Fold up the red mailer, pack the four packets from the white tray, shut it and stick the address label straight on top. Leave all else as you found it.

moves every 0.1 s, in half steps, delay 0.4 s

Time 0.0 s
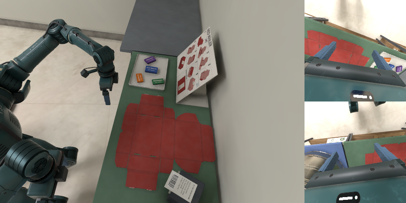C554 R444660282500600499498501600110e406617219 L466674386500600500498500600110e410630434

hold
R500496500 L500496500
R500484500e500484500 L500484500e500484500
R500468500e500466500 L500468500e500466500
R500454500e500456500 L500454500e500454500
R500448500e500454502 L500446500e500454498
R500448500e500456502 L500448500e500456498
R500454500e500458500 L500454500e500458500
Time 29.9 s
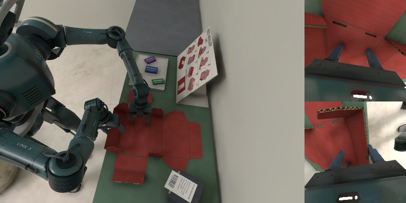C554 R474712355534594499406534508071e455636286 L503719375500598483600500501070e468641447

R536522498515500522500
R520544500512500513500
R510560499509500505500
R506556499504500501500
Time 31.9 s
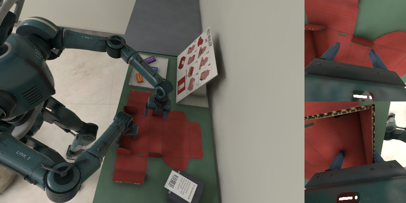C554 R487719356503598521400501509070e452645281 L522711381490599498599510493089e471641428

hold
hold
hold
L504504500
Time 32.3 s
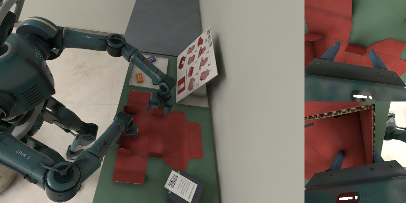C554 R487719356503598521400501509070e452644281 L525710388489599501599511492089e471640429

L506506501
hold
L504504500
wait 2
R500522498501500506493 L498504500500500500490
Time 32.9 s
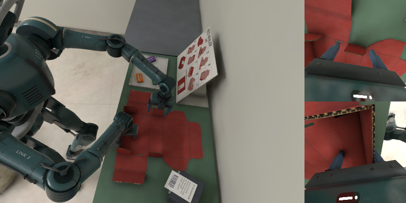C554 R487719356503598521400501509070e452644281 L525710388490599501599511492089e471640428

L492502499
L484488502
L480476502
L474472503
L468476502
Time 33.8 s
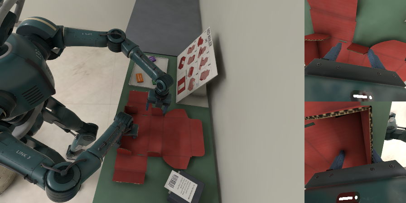C554 R487719355503598521400501509066e452644281 L522707388491600501599509492080e471636435

L450510504
L450518504e495496521
L448528504501500506500e493500525
L452536506500500504500
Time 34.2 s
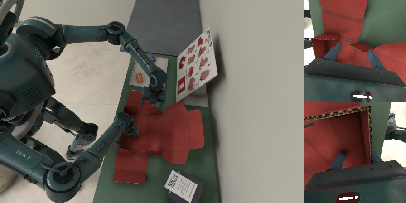C554 R487719355503598521400501509065e452644281 L516701389493600500599507492080e469632443

L463540507500500498500
L474542505501500494500
L487536506502500498500
L493532505500500504478
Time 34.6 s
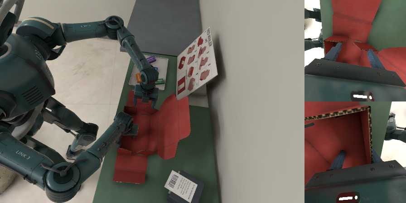C554 R487719355503598521400501509065e452644281 L506700389495600500600505492080e468630449

hold
hold
hold
hold
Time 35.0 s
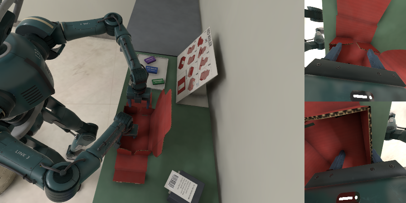C554 R487719355503598521400501509065e452644281 L501702389504600500600496492079e466629454

hold
hold
hold
hold
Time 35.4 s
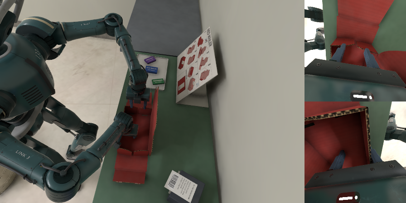C554 R487719355503598521400501509065e452644281 L500703389502600499600498492057e466630455

R496518500499500506508
R496496500
R492466501
R492426501
R490402499500502504506 L500518504
R492412487502508504500e491452477
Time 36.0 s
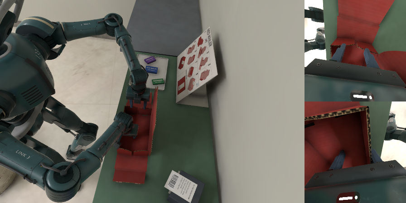C554 R487719355502598521400501509065e452644281 L500703389502600499600498492056e466630454

R499440472505516505493
R504468451509524507500
R508490438511532509492
R509502430511536509500
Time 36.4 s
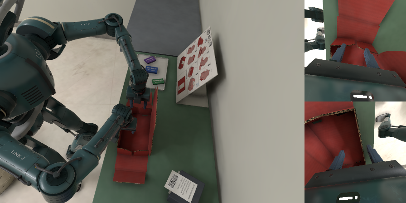C554 R485703355500598521400498510069e452638279 L500703389501600499600498492057e466630455

R509504430511536509492
R509504430511536509500
R511502430511536509492e456502455
R512502432511534507500e457500459
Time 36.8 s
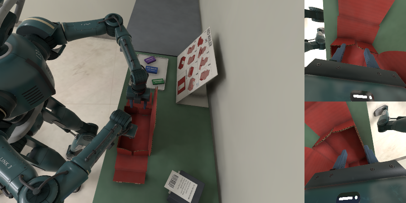C554 R486696344500596527405492529052e446634269 L500703389501600499600499492057e466630455

R511504430511536507492e455504461
R512506434509536509500e458510467
R512508438509536509494e460506471
R513516442511534509500e463506474
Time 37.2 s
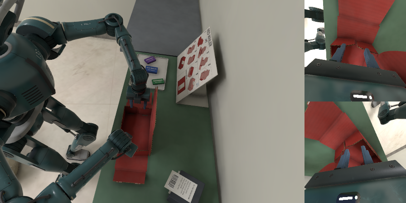C554 R488696329503594535416483552036e437636258 L500703389501600499600499492057e466630455

R515518444511534507494
R518520447511536509500
R516526450511536509495
R518528451511536509500
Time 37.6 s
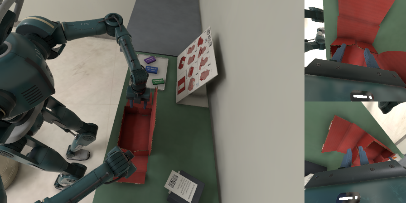C554 R490698315508591541434474570022e428637250 L500703389501600499600499492056e466630454

R519530455509536507497
R521530455509536507500
R519532455511536509494
R517532456511534507500
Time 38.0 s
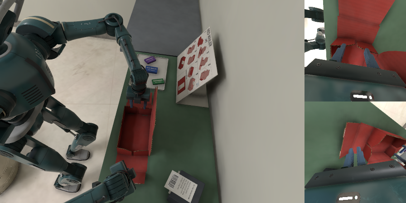C554 R493702304513588546455464582011e422639246 L500703389501600499600499492057e466630454

R515534462509530507500
R512542482505520505500
R508546501502510502500
R503534506e511506505
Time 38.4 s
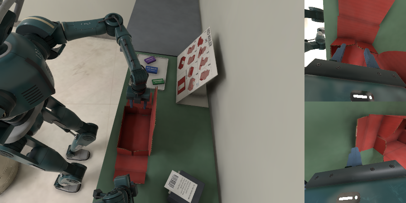C554 R497708295520585548481456587000e418642245 L500703389501600499600499492057e466630454

hold
R502500502500500500500
hold
R502502504
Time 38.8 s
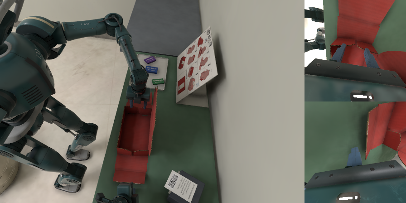C554 R499716291524584548493452587000e418645245 L500703389501600499600499492057e466630454

R504502516
R506498530
R506486533
R505474528500500498500
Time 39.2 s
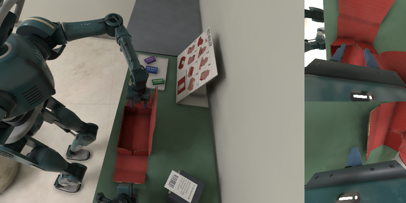C554 R499717292524584548493452587000e419645245 L500703389501600499600499492057e466630455

R505464526499500492500
R505460528498500486517
R508458529498500480500
R510460529499500478531
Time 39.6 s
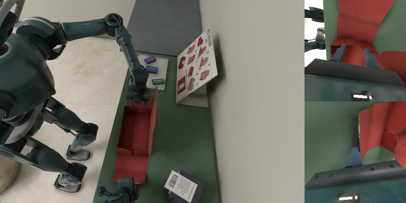C554 R500716297524584548493452587000e420645246 L500703389501600499600499492057e466630455

R510466533499500476500
R511470537499500476529
R511476541497500478500
R513480543497500478524
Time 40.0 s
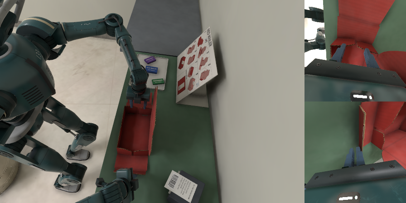C554 R500707302533582547488454588008e418642245 L500703389501600499600499492057e466630455

R514486549500498480500e517494508
R512492551500498486511e522500511
R511498553499500492500e528508517
R509504553500500498496e530510518
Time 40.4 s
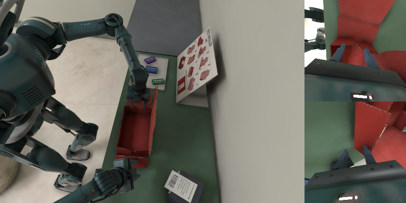C554 R502700311548575546480458589049e417640244 L500703390501600499600499492057e466630455

R507510554504498500500e533512522
R507516554508494501494e529516521
R504522550512490501500e522518517
R503524540514490500500e518518516
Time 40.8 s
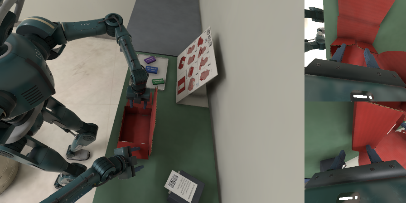C554 R504698320554570546476460589064e421641246 L500703389501600499600499492057e466630454

R501518524e509508507
R499510508502498500500
hold
R502504498
